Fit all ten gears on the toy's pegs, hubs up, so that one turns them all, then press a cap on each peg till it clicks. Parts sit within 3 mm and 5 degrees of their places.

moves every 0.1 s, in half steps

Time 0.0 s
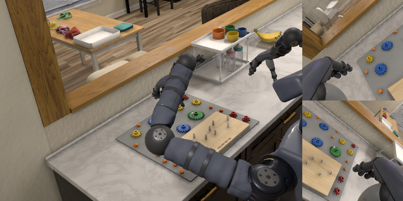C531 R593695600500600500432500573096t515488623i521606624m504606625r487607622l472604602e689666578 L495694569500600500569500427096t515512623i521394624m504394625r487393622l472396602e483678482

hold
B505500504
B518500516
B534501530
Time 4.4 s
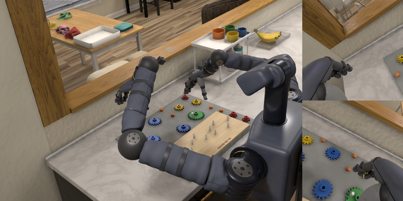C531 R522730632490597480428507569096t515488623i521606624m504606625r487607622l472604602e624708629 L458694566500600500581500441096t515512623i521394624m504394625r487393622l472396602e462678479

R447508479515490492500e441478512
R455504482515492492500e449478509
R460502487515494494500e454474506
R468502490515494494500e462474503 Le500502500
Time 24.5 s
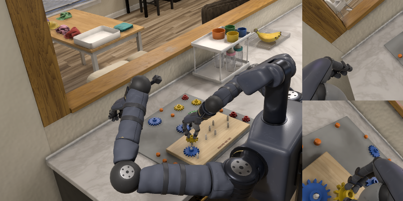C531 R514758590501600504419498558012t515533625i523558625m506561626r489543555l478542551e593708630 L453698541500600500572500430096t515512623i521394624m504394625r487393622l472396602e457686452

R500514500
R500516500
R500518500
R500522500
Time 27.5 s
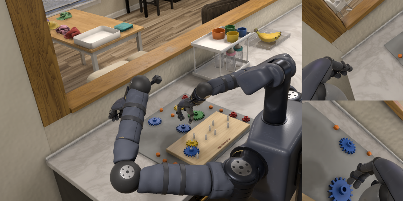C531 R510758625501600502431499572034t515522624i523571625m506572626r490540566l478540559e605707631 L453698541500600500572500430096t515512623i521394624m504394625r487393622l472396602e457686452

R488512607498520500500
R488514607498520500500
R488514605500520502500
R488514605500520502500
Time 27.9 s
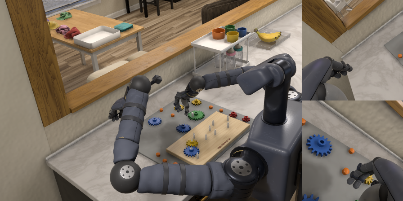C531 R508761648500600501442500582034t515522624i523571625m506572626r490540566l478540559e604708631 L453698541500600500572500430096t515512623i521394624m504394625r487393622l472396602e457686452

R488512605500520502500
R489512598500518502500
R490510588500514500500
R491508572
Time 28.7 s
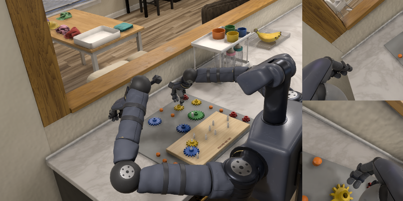C531 R505764676500600500453500588034t515522624i523571625m506572626r490540566l478540559e594710630 L453698541500600500572500430096t515512623i521394624m504394625r487393622l472396602e457686452

hold
hold
hold
hold
R500508500t500503501i500496500m500495500
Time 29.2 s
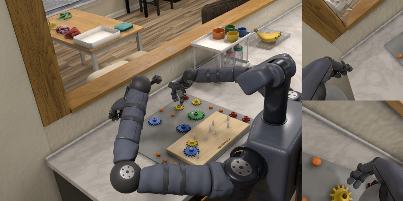C531 R505764676500600500453499588034t515522624i523571625m506572626r490540566l478540559e594710630 L453698541500600500572500430096t515512623i521394624m504394625r487393622l472396602e457686452

R500518500t500504501m500494500
R500522500i500495500m500494499
R500520500t500505500i500495500m500494500
R500514500t500506500i500495500m500495500
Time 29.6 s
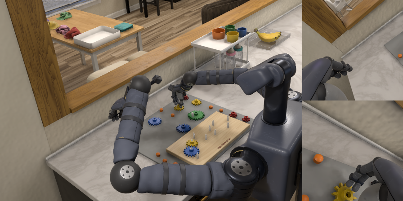C531 R505769676500600500453500588022t515528625i523565625m506563626r490540566l478540559e594711630 L453698541500600500572500430096t515512623i521394624m504394625r487393622l472396602e457686452

R500510500t500506500i500495500m500495500
Rt500505500i500495500m500494500
Rt500501500i500495500m500499500
Rt500503499i500499500m500498499
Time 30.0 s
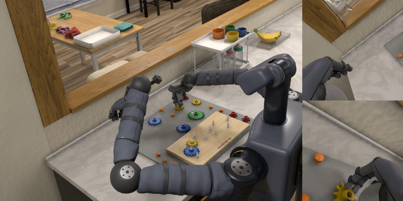C531 R505769676500600501453499588016t515530625i524560626m506560626r490540566l478540559e593712630 L453698541500600500572500430096t515512623i521394624m504394625r487393622l472396602e457686452

Rt501510497i500498499m500496498r500500499
Rt502515495i499496498m500493497r500500497l501500498
Rt501514496i499495498
Rr500500497l501501497
Rr500500497
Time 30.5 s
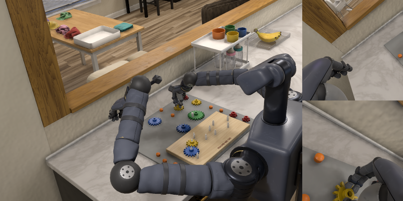C531 R505769676500600501453499588014t515532624i524560625m507560626r490540563l479540557e593712630 L453698541500600500572500430096t515512623i521394624m504394625r487393622l472396602e457686452

R500498500r500500497l501500498
R500490498r500500497l500500498
R501478494500498500500
R505464479500496500500r500501497l500500498e517480504
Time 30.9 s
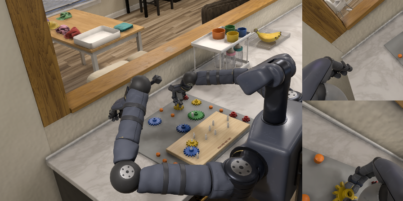C531 R505768676500600500453500588014t515532624i524560625m507560626r490540560l479540554e594711630 L453698541500600500572500430096t515512623i521394624m504394625r487393622l472396602e457686452

R509456458500494500500e527476504
R515460431500488500500r500501498l500501498e539478507
R518470409500482500500
R519478399498478498500m499493497r500501499l500501498
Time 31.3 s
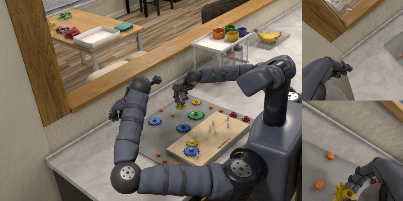C531 R508760662500600501445499584014t515532624i524560625m507560626r490541557l478541552e602707631 L453698541500600500572500430096t515512623i521394624m504394625r487393622l472396602e457687452

R518478397498478500500t501514496i499494498m499492497r500501499
R520484396498478500500t501516495i499493498m499491496r500501499
R520484396500478500500t501517495r500501499
R518484397500478498500r499501499
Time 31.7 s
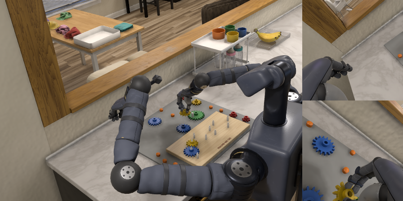C531 R512756640499600501433499574013t515532624i524560625m506560625r490542556l478542551e610706631 L453698541500600500572500430096t515512623i521394624m504394625r487393622l472396602e457686452

R518484397498478498500
R519484399498478498500
R517486405500482500500
R515488419500488500500
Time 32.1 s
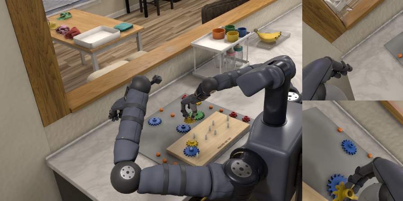C531 R516753619500600501422499563013t515532625i524560625m506560626r489542556l478542551e612705631 L453698541500600500572500430096t515512623i521394624m504394625r487393622l472396602e457686452

R512490436t500514496m500492497r500501500
R506492457498498498500t500512496i499494498m500493497
R504496473i499495498
R502498488
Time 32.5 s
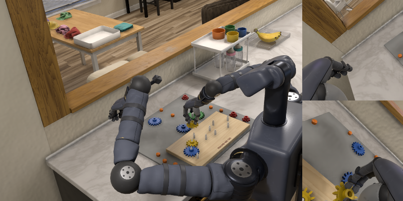C531 R517751608500600500421500561013t515532624i524560625m506560626r490543556l478542551e609704631 L453698541500600500572500430096t515512623i521394624m504394625r487393622l472396602e457686452

hold
hold
hold
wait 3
R501504492
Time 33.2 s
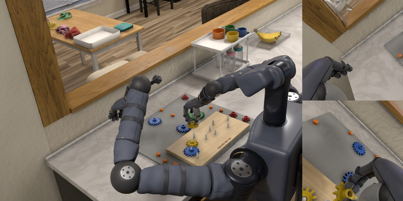C531 R517751608500600500421500561013t515532624i524560625m506560626r490543556l478542551e609704631 L453698541500600500572500430096t515512623i521394624m504394625r487393622l472396602e457686452

R502510484502502500500
R503518475504504499500
R502524469504506499500
R501524478
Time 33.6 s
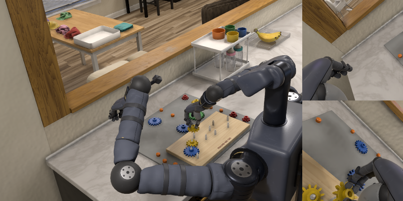C531 R518754604500600502422499563013t515532624i524560625m506560626r490543556l478542551e606706631 L453698541500600500572500430096t515512623i521394624m504394625r487393622l472396602e457686452

R501522490500502498500
R502518498
R502514500
R500514500
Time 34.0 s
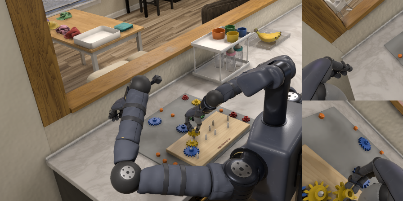C531 R518759602501600502423500564013t515532624i524560625m506560626r490543556l478542551e604708631 L453698541500600500572500430096t515512623i521394624m504394625r487393622l472396602e457686452

R500514500
R500518500
R500522500
R500522500
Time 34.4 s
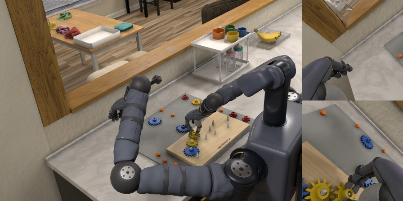C531 R518762602501600502423500564013t515532624i524560625m506560626r490543556l478542551e604710631 L453698541500600500572500430096t515512623i521394624m504394625r487393622l472396602e457686452

R500516500
R500508500
hold
hold
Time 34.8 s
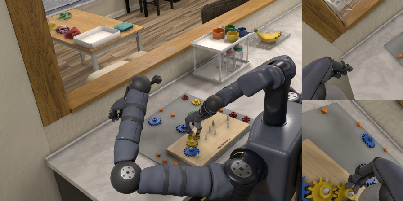C531 R518765602501600502423500564013t515532624i524560625m506560625r490543556l478542551e604710631 L453698541500600500572500430096t515512623i521394624m504394625r487393622l472396602e457686452

hold
R500500500t500506499i500498500m500497499
R500498500t500501500i500500501m500500501
Rt500499500i500501500m500501500
Rt500498499i500503499m500503499
Rt500497499i500504499m500504499
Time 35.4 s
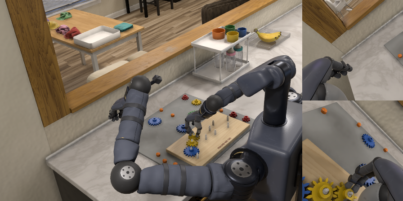C531 R518764602501600502423500564017t515530625i524561625m506562626r490543556l478542551e604710631 L453698541500600500572500430096t515512623i521394624m504394625r487393622l472396602e457686452

Rt500493500i500508500m500509500r500499502l500499501
Rt500493500i500508500m500508500r500500504l501497503
R500498500r500499504l501498505
R500488500i500503500
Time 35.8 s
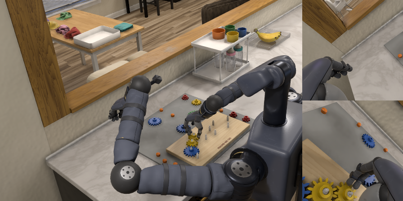C531 R518764602501600502423500564033t515523624i524570625m507571625r490542560l478539554e604710631 L453698541500600500572500430096t515512623i521394624m504394625r487393622l472396602e457686452

R500476500r500497504
R495464505r500498504l500500502
R484458514r500499505
R464468535500504500500r500500502l500500502
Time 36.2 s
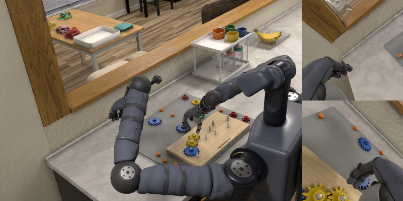C531 R516757604501600502423500564034t515522624i524571625m507571625r490540564l478539557e604708631 L453698541500600500572500430096t515512623i521394624m504394625r487393622l472396602e457686452

R445486556500506500500r500500502
R428504568500508500500l501500502
R423512575500510502500
R422516577498510502500
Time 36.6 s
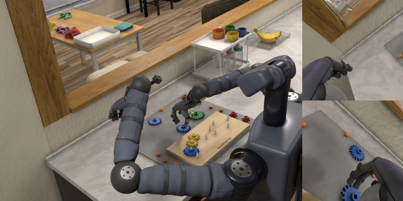C531 R503757617501600502427500568035t515522624i524571625m507571625r490540566l479539559e596708630 L453698541500600500572500430096t515512623i521394624m504394625r487393622l472396602e457686452

R422518577498510502500e444500491
R422520577500510502500e440502488
R424518577500510502500
R427518572500510502500
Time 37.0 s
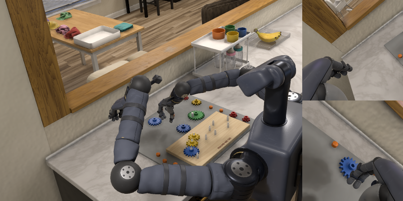C531 R486761634501600500432501573035t515522624i524571625m507571625r490540566l479539559e583708628 L453698541500600500572500430096t515512623i521394624m504394625r487393622l472396602e457686452

R432518568500508502500
R445514554500506502500
R457510542
R471506528
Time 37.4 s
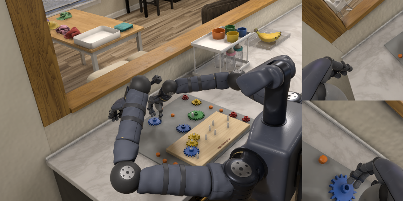C531 R474764646501600499435501576035t515522624i524571625m507571625r490540566l479539559e571710623 L453698541500600500572500430096t515512623i521394624m504394625r487393622l472396602e457686452

R482504519
R493502509502500502500
hold
hold
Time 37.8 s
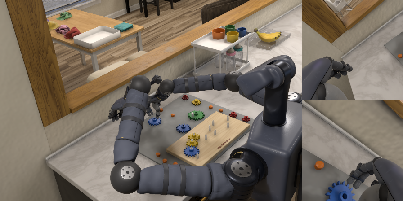C531 R471764648500600500435500576035t515522624i524571625m507571625r490540566l479539559e568711622 L453698541500600500572500430096t515512623i521394624m504394625r487393622l472396602e457686452

hold
R500508498t500503500i500497500m500496500
R500516498t500504500m500495500
R500522500t500504500i500497500m500495500
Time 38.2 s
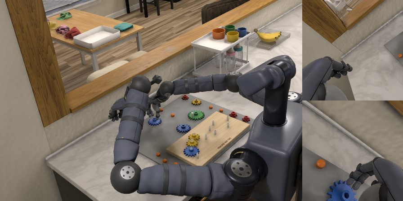C531 R471766648500600500435500576028t515525624i524569625m506567625r490540566l479539559e568711622 L453698541500600500572500430096t515512623i521394624m504394625r487393622l472396602e457686452

R502522500t500504500i500496500m500495500
R502516500m500495500
R500508500t500503500i500496500m500495500
Rt500503500i500496500m500495500
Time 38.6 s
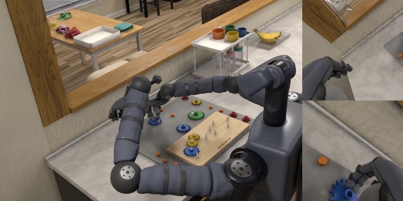C531 R472769648500600500435500576019t515529624i524564625m506561625r490540566l479539559e568713622 L453698541500600500572500430096t515512623i521394624m504394625r487393622l472396602e457686452

Rt500504500m500495500
Ri500496500m500499500
Rt500499500i500496500
Ri500496500m500500499
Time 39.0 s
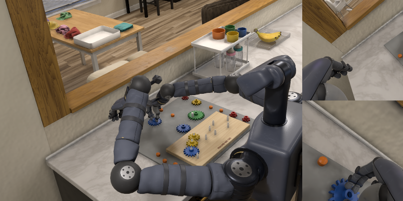C531 R472769648500600500435500576017t515529624i524560625m507560626r490540566l479539559e568713622 L453698541500600500572500430096t515512623i521394624m504394625r487393622l472396602e457686452

Rt500502500i500501500m500498499
Rt501510498i499499499m500496498r500500498l500500499
Rt501515496i499497499m499493498r500500497l500500497
Rt501516495i499493498m499492497r500500497l501500497
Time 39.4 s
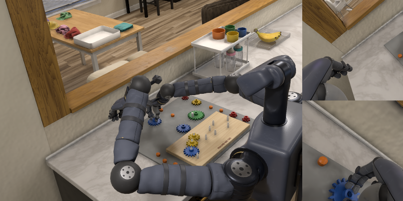C531 R472769648500600500435500576013t515532624i524561625m506559625r490540564l479539557e568713622 L453698541500600500572500430096t515512623i521394624m504394625r487393622l472396602e457686452

Rr500500497
Ri499492498m500492497r500500497l501501498
R502490500r500500497l501501498
R506476497r500500497l500500498
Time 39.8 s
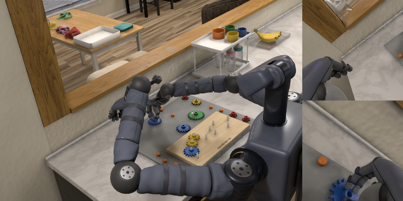C531 R472768648500600500435500576012t515532624i524559625m506559625r490540561l479540555e568713622 L453698541500600500572500430096t515512623i521394624m504394625r487393622l472396602e457686452

R522462485500502500500t500509497i498495498m500494497r500500497l500500498
R542454470500506500500l500500498
R569460456500510500500r500501498l500501498
R585472444500512500500t500512497r500501498
